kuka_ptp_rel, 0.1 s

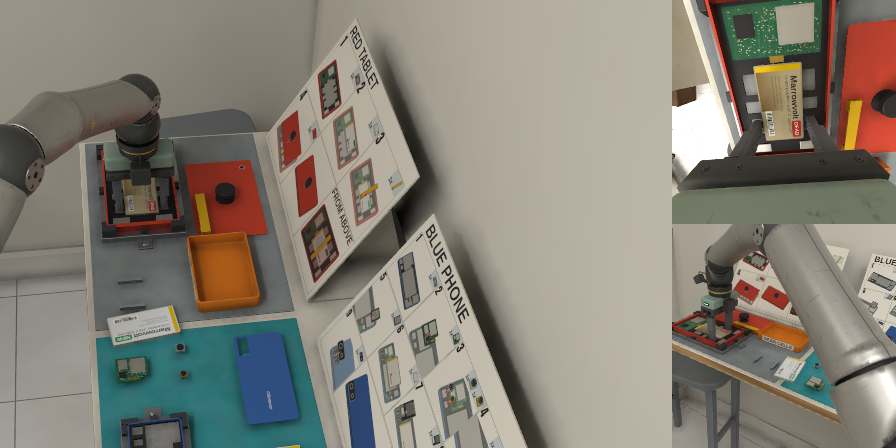R joints 31 53 -1 64 1 63 -32, 609 -347 891, 1 0 -100, 0 -100 0, 64. Torso joints 497. Base. Camera -677 -301 2106, 68 -21 -70, -21 -97 9

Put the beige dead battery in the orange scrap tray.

PTP_REL {A1 -0.05, A2 -0.03, A3 -0.03, A4 0.08, A5 -0.02, A6 -0.07, A7 0.06}
GRIP(23.8)
